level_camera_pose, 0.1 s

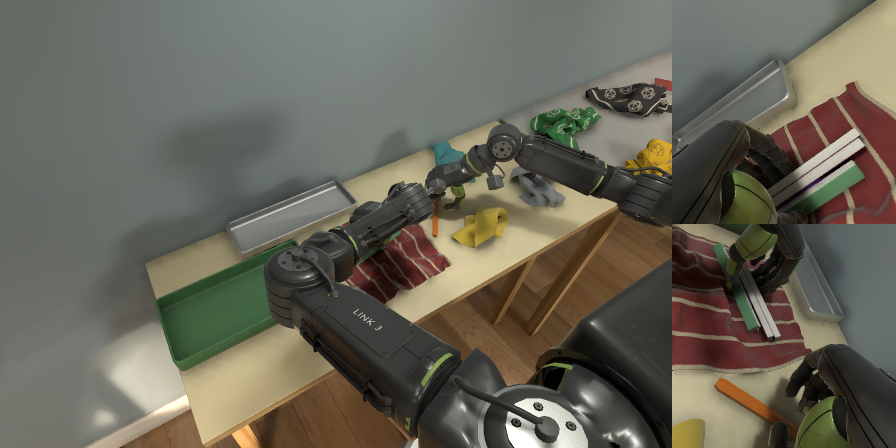R 235 704 693, 0 100 -1, -98 1 17, 15, tips 17 26 106, 17 68 108, 7 44 74, -10 40 66, -22 40 59. L 72 712 609, 0 100 -1, 64 -1 -77, 34, tips 15 -20 124, 21 -68 125, 4 -69 125, -13 -67 122, -28 -65 110. Base. Camera 1515, -2 74 68, 100 2 0
R559676423500600499402501517015t500500500i500500500m500500500r500500500l500500500 L518678402500600499564499423034t500500500i500500500m500500500r500500500l500500500 B500500500

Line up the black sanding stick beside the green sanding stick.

Rt500501500 L518678403500600499560499420019t500493499i500504499m500501499r500502499
